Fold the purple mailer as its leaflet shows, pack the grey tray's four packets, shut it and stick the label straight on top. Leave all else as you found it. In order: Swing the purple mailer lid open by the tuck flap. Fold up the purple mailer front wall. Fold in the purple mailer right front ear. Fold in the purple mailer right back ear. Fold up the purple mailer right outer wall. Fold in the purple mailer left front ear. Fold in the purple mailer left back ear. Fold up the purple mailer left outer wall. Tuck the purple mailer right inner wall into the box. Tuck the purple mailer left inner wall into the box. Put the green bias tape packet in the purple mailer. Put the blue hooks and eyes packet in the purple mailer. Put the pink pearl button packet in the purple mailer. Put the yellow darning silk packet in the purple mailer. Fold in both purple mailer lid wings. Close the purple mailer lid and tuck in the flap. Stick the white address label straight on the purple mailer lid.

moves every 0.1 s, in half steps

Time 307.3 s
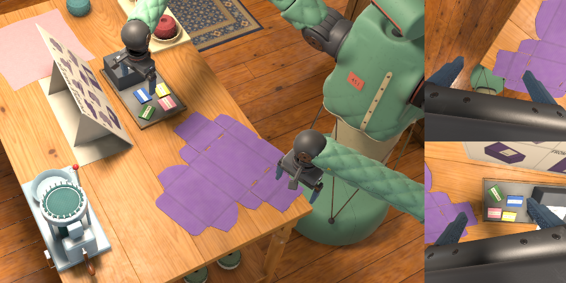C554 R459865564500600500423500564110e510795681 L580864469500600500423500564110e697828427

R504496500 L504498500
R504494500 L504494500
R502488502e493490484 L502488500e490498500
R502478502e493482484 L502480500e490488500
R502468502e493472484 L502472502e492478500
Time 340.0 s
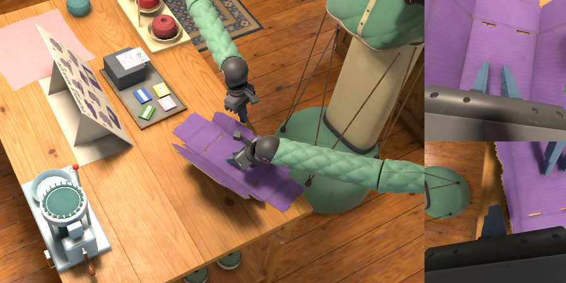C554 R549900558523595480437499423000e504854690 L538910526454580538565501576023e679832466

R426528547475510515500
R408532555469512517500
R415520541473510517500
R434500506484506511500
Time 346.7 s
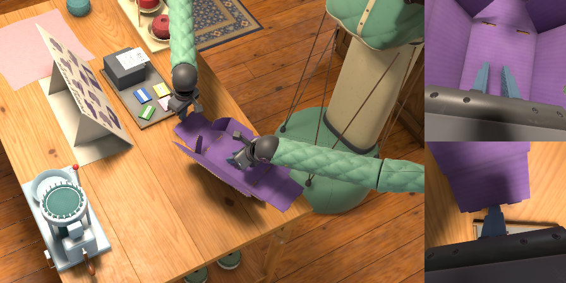C554 R495907564499600501436500423000e496840689 L538910526455581538565500576023e679832466

R523472483
R525474479
R527478479494498494500
R529488479481498477500
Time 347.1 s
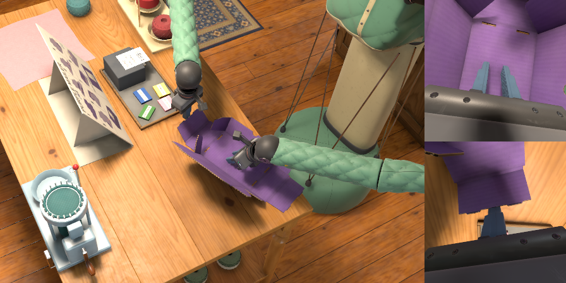C554 R499901560501600499437500422000e495839687 L538910526455580538565500576023e678832466

R527496481469500461500
R527512481460502451500
R527520479460500453500e527550533
R521526485473500469500
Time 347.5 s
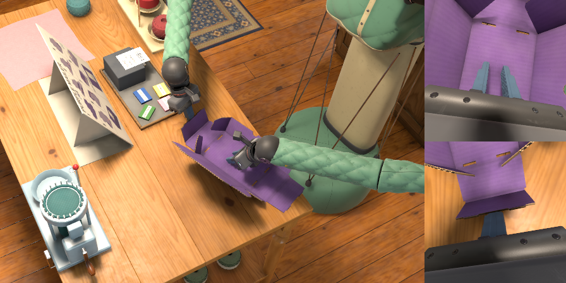C554 R504904556532591475437500422000e499847695 L538910526455580538565500576023e679832466

R518528487485500485500
R514530489496500494500
R512526492498500496500
R512512494
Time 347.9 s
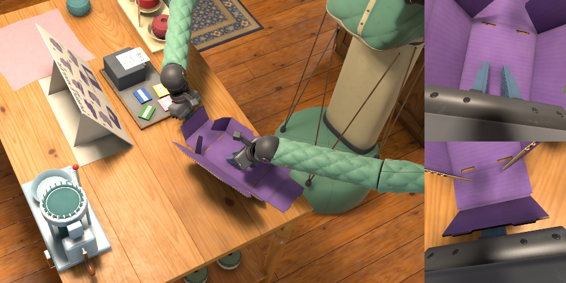C554 R507910554536589471437501422000e502851695 L538910526455580538565500576023e678832466

R512494496
R514480491500500502500
R520474487502500504500
R525472481504500506500
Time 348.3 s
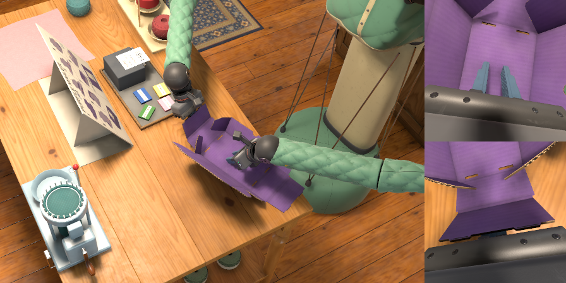C554 R509906552534590472437500423000e502851694 L538910526455581538565500576023e678832466

R529476477508500510500
R535478473511500514500
R535480473515500517500
R533480475519500521500
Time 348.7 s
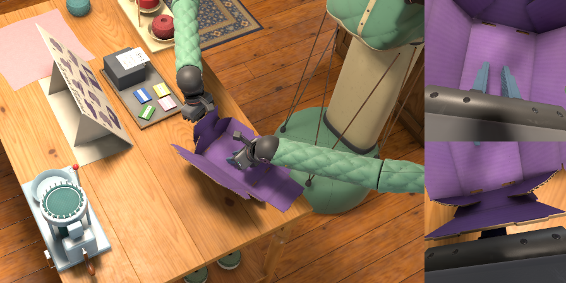C554 R516902547525595480437500423000e500848686 L538910526455580538565500576023e678832466

R533480475521500525500
R529484477521500527500
R525482481521500525500
R514452491519500523500
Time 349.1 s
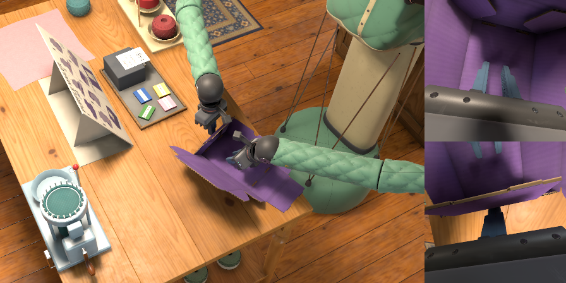C554 R521898542507600495437500423000e499844672 L538910526455580539565500576023e678832466

R500418502515500519500
R498396504508500512500e481442467
R504396500504500504500
R504428498
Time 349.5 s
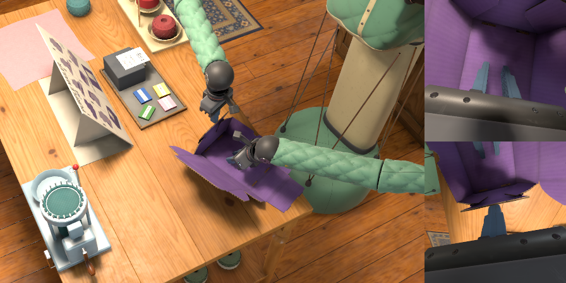C554 R522878542500600500437500423000e495833666 L538910526455580538565500576023e678831466

R502474502
hold
hold
hold
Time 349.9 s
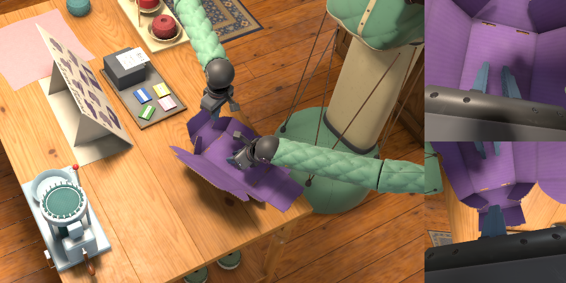C554 R522877542500600500437500423000e495831665 L538910526455580538565500576023e678832466

hold
R498498504
hold
hold
hold
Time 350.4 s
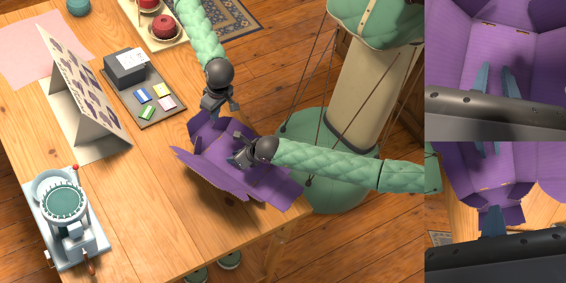C554 R522877542500600500437500423000e495831665 L538910526455580538565500576023e678831466

R518500487498500498510 L504476504
R535504471498500498512 L510432502e504468488
R547504462498500498500 L524400497496498500497
R545506464498500498512 L548406498492496498492
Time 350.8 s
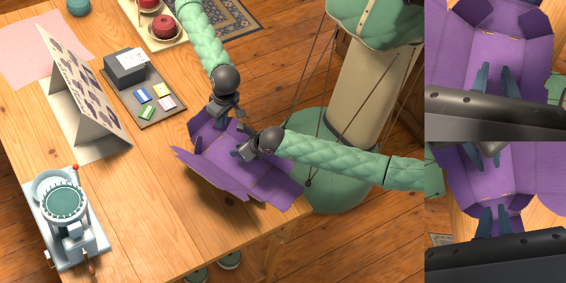C554 R527879537501600499437500423012e497833660 L540899525455581537565501576024e681825464

R541518470 L578438501484494497500
R529534479498500498500 L598470502480492497488
R516548489 L608488504478492495500
R504556498 L606494504476492495497
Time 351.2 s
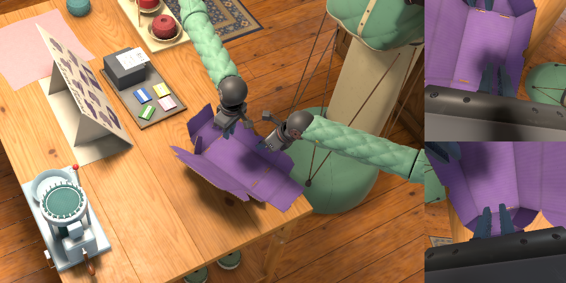C554 R534887532502600499437500423016e500838655 L562890525455587522560511579004e697818461

R498558502 L608496506476490495500e566478498
R500558504 L606500506478490495495e566486502
R500556504 L596518500480492495500e558498506
R500558502 L582542497482494497500e548508508
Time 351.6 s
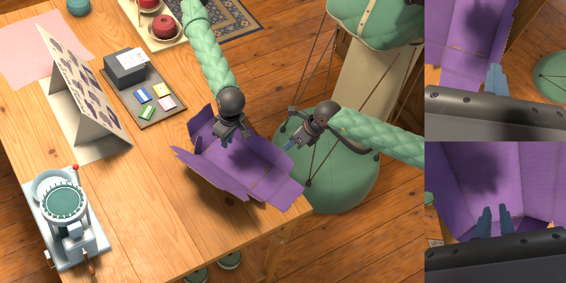C554 R533900532503600498437500423016e502843655 L584892525457590504555522581000e712815462

R500558502 L552572492
R500552502 L522588489496498498500
R500534502 L506562492
L502522500
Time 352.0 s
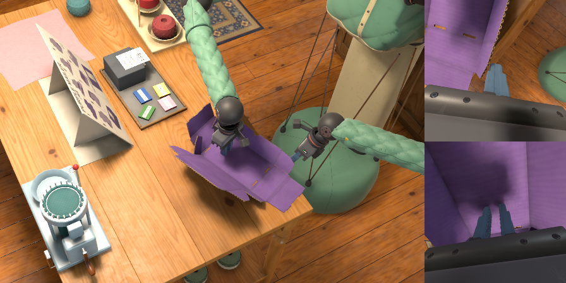C554 R533909531503600499437501423016e504848656 L588906523458591501554524581000e717820464

hold
hold
hold
R500498502
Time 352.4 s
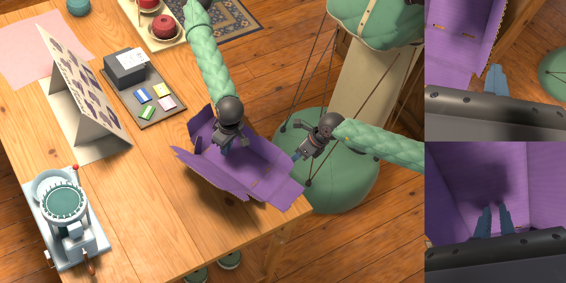C554 R534909532503600498437500423016e504848656 L589906523458591501554524581000e717820464

R500500502
R502504502
R502508502
R502508502
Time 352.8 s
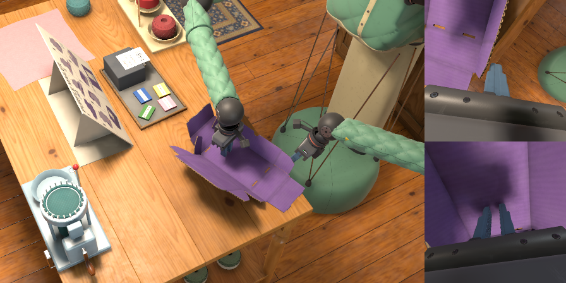C554 R534911531503600498437500423016e505848656 L589906523458591501554524581000e717820464

R502510504
R502516504
R500522504 L494494490
L481488471
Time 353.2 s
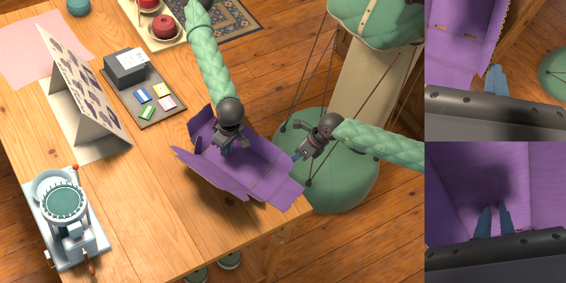C554 R534911531502600498437500423016e505849656 L588906523458591501554525581000e717820464

L470484459
L462480459
L457478474
L451478484e458494492
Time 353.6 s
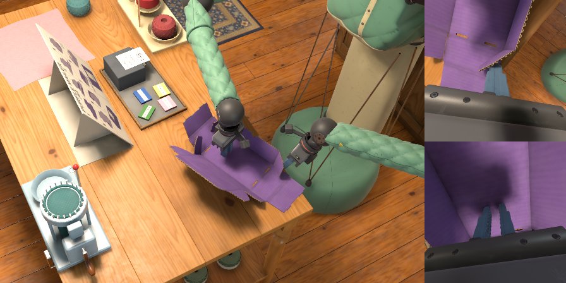C554 R534911531502600499437500423016e505849655 L580902515458591501554524581000e713818463

L450480498
L450484512
L455490524
L461496529
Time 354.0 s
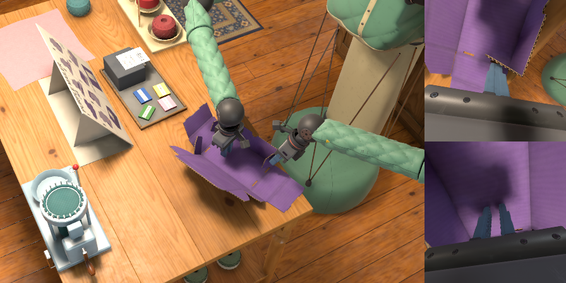C554 R534911531502600499437500423016e505849655 L571900516458591501554524581000e703819462

L486498509502502502500
L525502467506502504500
L547506428514502505500
L549512412520506507500e584462501
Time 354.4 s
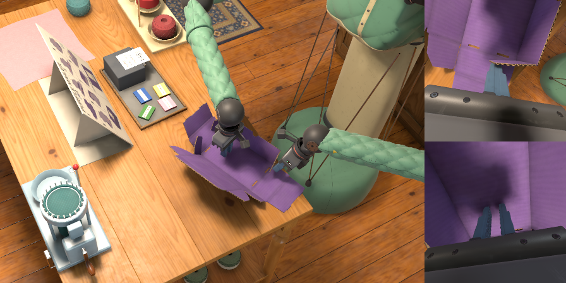C554 R534911531502600499437500423016e505849655 L575901508456589508555520581000e710817462

L527514405526508509500
L494510402530510509500
L464504403530510509500
L450500406530512511500
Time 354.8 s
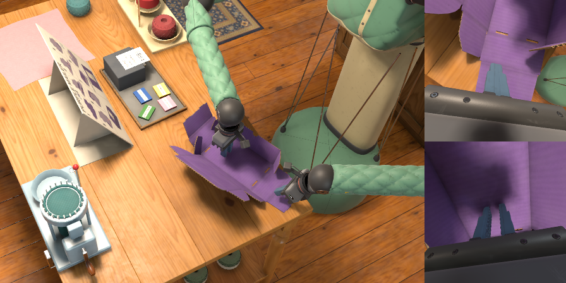C554 R534911531502600499437500423016e505849655 L574904490452583527559508580000e717813462

L439504418526510509500
L426508439516506505500
L423518477508504502500e416540501
L435532516502500502500e426532503
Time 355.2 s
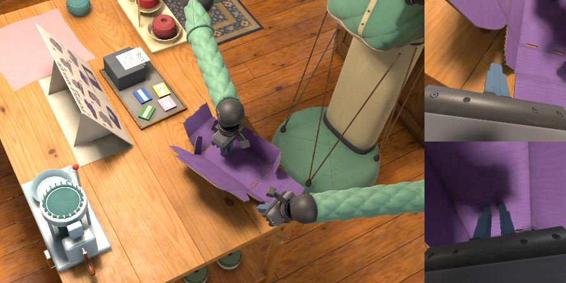C554 R534911531502600499437500423016e505849655 L558907476450576541563499577000e705820462

L465524539494494504500
L503494540488490508500
L527466535486486511500
L527458539484484513500
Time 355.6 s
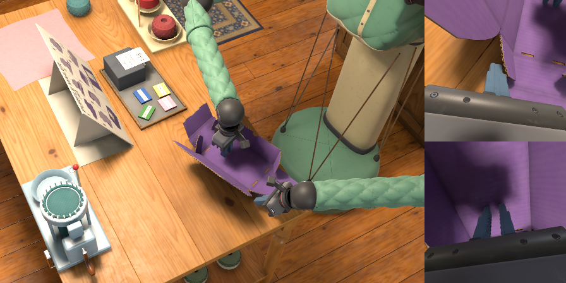C554 R534911531502600499437500423016e505849655 L558906484443576531557509582000e706819462

L516460545482482513500
L502468548482482513500
L490472548484482513500
L476480551488486512500
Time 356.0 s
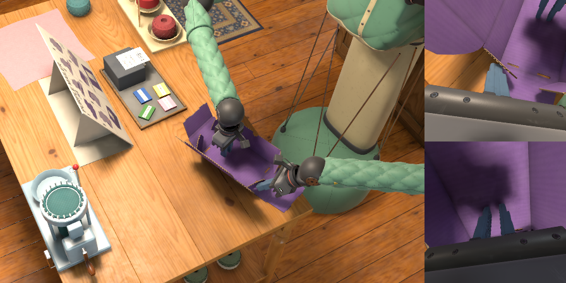C554 R534911531502600499437500423016e505849655 L558900493433573514544524586000e711816462

L464486549490490510500
L457498538494494504500
L469502523
L516500497498502496500
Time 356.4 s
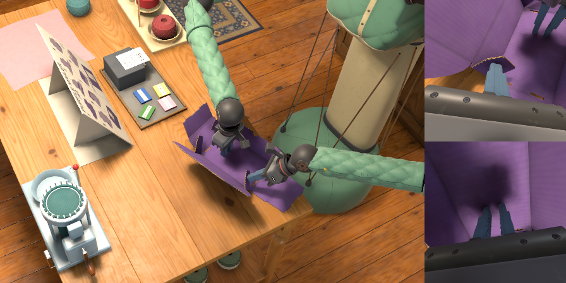C554 R534911531502600499437500423016e505849655 L551899499430571509540528587000e706823463

L565496482497504486500
L595502480495508470500
L600510490492512458500
L594516487490514452500e502454490
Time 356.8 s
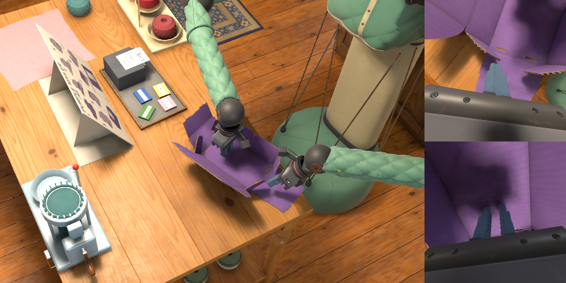C554 R534911531502600499437500423016e505849655 L568900496445583509549523584000e714815462

L589518477490512448500e490462490
L579518469490508448500e480472491
L575518461488506446500
L571518459486506446500
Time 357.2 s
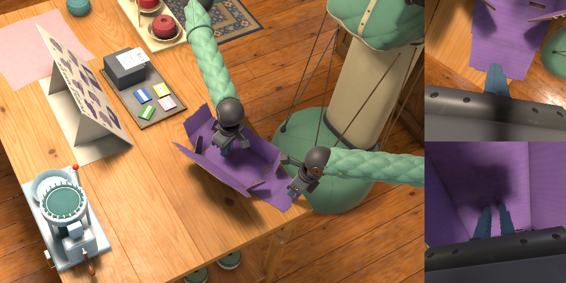C554 R534911531502600499437500423016e505849655 L587905488483598504561507579000e713808460

L563516464488506452500
L535506481493502472500
L514500493
hold
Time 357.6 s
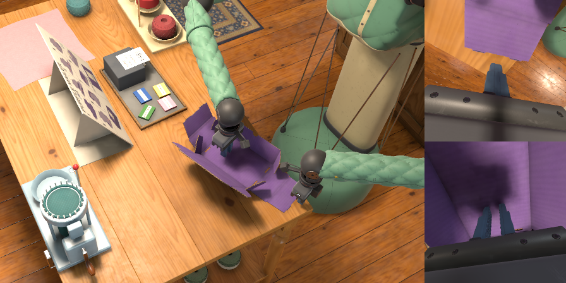C554 R534911531502600499437500423016e505849655 L594907484500600500563500578000e709807459

L500498502
L498502504
R502522504 L496514506
Re506506496 L494522508
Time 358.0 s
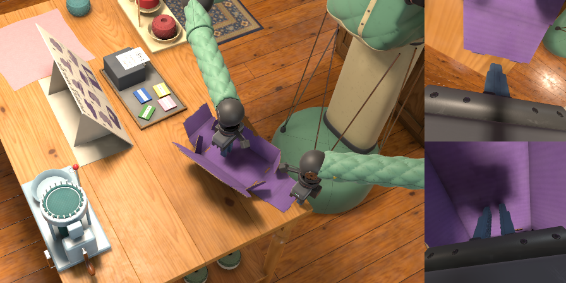C554 R534911531502600499437500423016e505849655 L593909484500600500563500578000e708807459

L494522506
R504522504 L496514504
L494506506
L490500510
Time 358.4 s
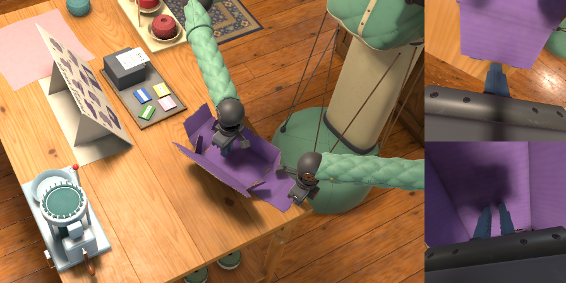C554 R534911531501600499437500423016e505848655 L592912485500600500563500578000e706809460

R506520504 L490500510
L492498506
L492488506
L490478508
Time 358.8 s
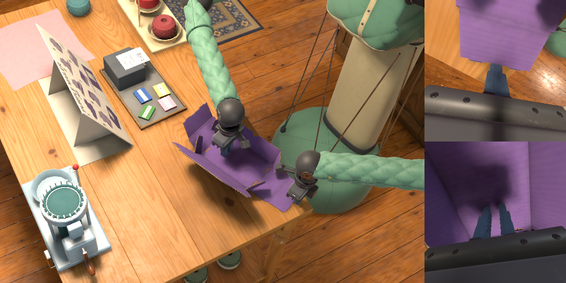C554 R534911531501600499437500423016e505848655 L591911486501600500563500578000e705809459

L488472512
L485470515
L481468519
L479470519
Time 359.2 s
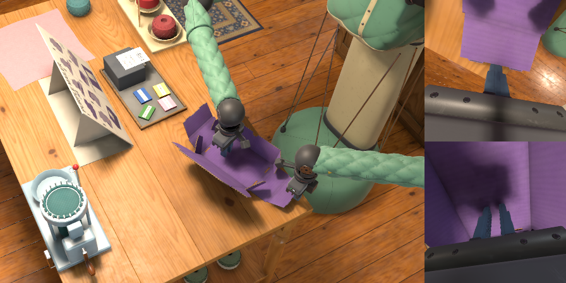C554 R534911531501600499437500423016e505848655 L590906487501600499563500578000e705807459

L477474521
L475478523508502510500e488496498
L473488525521500527500
L477498523534500541500
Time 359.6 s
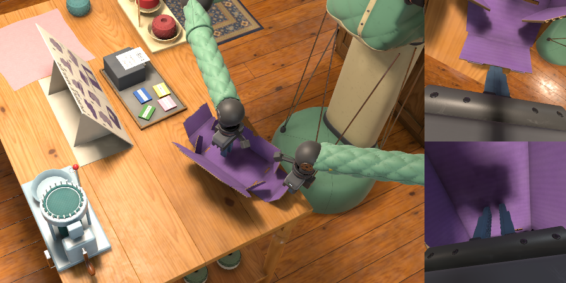C554 R534911531502600499437500423016e505848655 L585901491490599508563500578000e706806459

L477510525540500549500
L475518525538500547500
L481524519523500529500
L484528513511500514500
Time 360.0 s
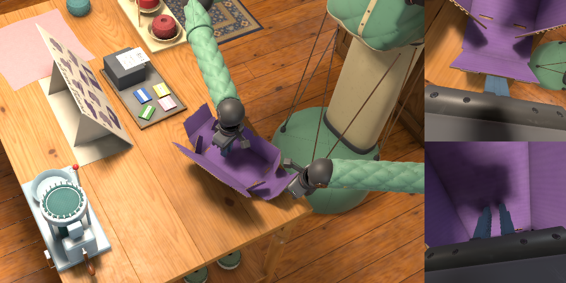C554 R534911531501600499437500423016e505848655 L581906494466589529564500577000e716811461

L486528513504500506500
L490524510502500504500
L492508510
L490490510e482498497
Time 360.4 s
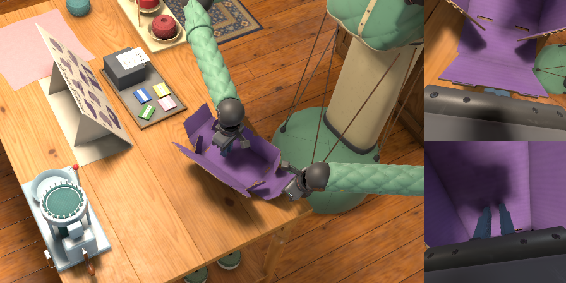C554 R534911531501600499437500423016e505848655 L579910496464588530563500577000e715814462

L487476515498500498500
L481472519496500496500
L475474523494500492500
L471476525492500490500
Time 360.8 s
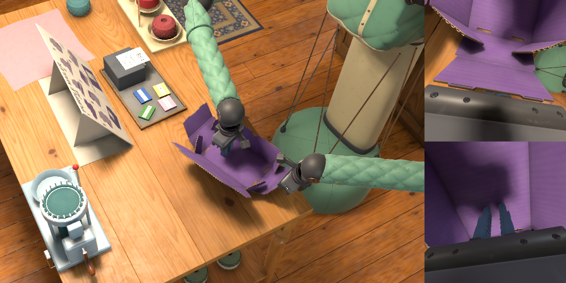C554 R534911531501600499437500423016e505848655 L575904499467591527563500577000e711812461

L469476529489500486500
L467478529485500483500
L467478529481500477500
L471482529479500475500
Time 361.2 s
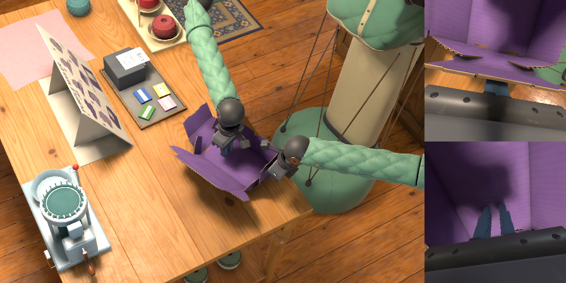C554 R534911531501600499437500423016e505848655 L568901504480597517563500577000e697812459

L471486527479500473500
L475490523479500477500e404492504
L485492515487500486500e438490502
Le472500503
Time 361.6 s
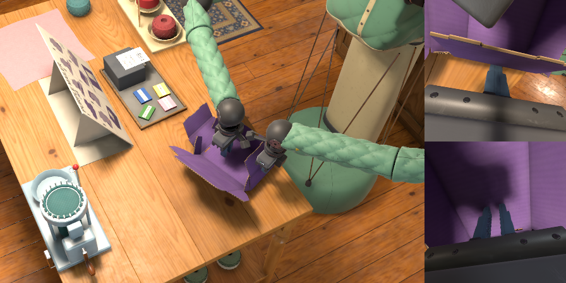C554 R534911531501600499437500423016e505848655 L564899508493600506563500578000e681809460

hold
hold
L504458498494500492500
L508418496487500486500
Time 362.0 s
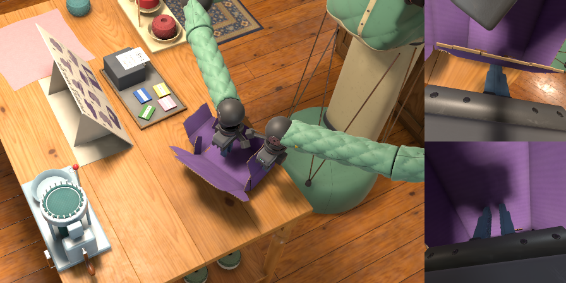C554 R534911531501600499437500423016e505848655 L565894507496600503563500577000e680808459

L502394500492500490500e478450495
R506514504 L498398504498500496522e488452494
R506476504 L498436502502500504500e506476496
R506432504 L502488496506500510540
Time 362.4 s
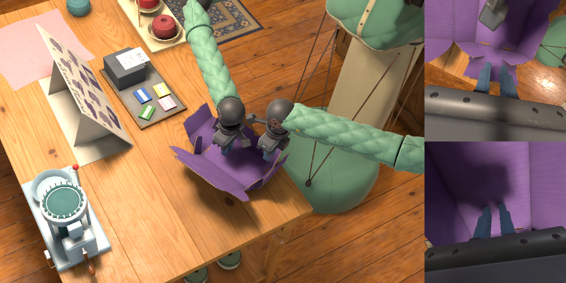C554 R534908531502600499437500422016e504848655 L565879507497600502563500577027e680799458

R502394502 L506512494508500512527
R498388508498500498503 L506514496511500514527
R479400523496500496500 L506514498511500514500
R458418542494502490505 L504516498509500514522
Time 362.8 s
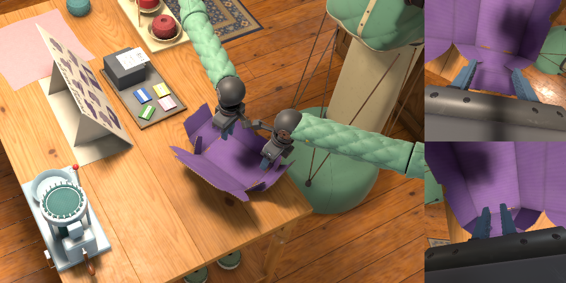C554 R531886534504600496437500423021e500840657 L566882505487599509563501577076e688802458

R438436554489508486500 L502516496509500514500
R430456559485518485505e481492587 L502516496508500512522
R428474557481538483500e490506596 L504516494509500514500
R432486549479554481505 L504516494508498512500
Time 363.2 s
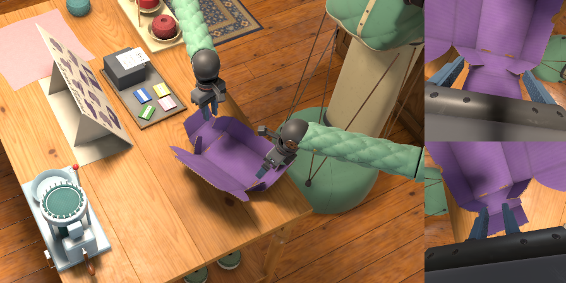C554 R517878545513598483422500437031e495837677 L566886504478596515563502578108e695805458

R436496542479564479500 L504510496506498508500
R437498538479566479505 L502500500502500504500
R437500538479566479500
R439502538479564479505
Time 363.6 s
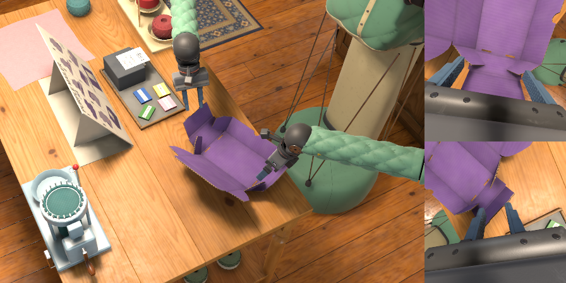C554 R505878552515592464404506474036e498843698 L566887503476595517563502578108e698806458

R447508532479564477500
R455514522477562473504
R466522511475560471500
R472532505475558467505e538548541
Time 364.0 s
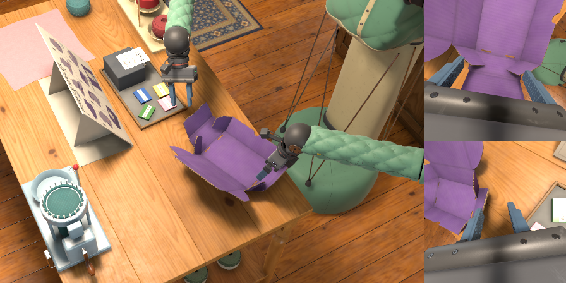C554 R494882557511580441406528521050e504850713 L566887504476596517563502578108e698806458

R484538497473554465500e541554529
R486542493473554463504
R492546488473554463500
R492542488473550467500
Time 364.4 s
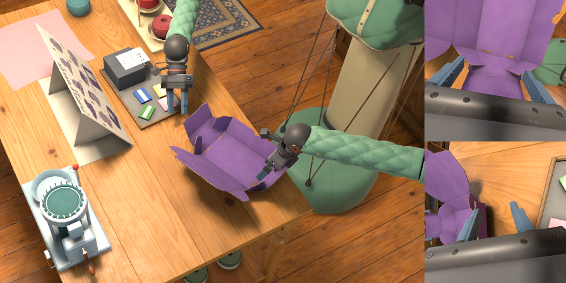C554 R491891555504565424432557546054e513862720 L566887504476596517563502578108e698806459

R496528494481532479500
hold
R502496500498502500500
R502498500
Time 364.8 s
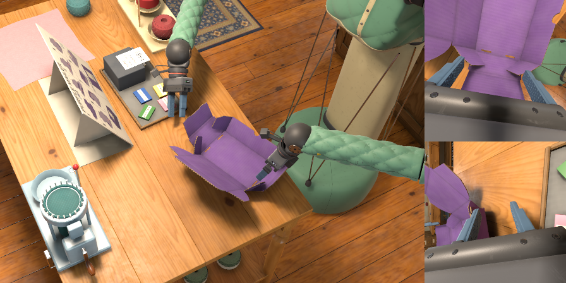C554 R490893554500560420440564548054e519868721 L566887504476596517563502578108e698806459

R504498498 L502502500
R521502485 L504524500
R541504470 L506544500
R551508460 L506544500502500500500
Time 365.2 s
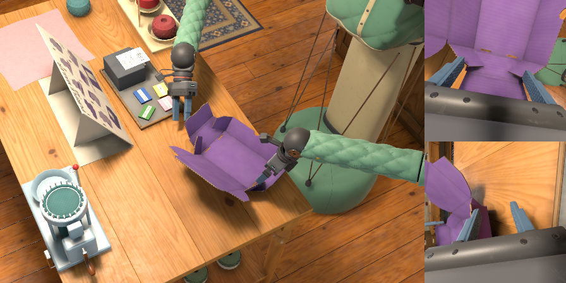C554 R496895550500560420440564548054e520870718 L567893503476596517563502578108e698809459

R547506460 L504530500500500500487
R537504471 L502516506
R525500483 L498510512498500500474e480506501
R520500487 L494508512e478506501
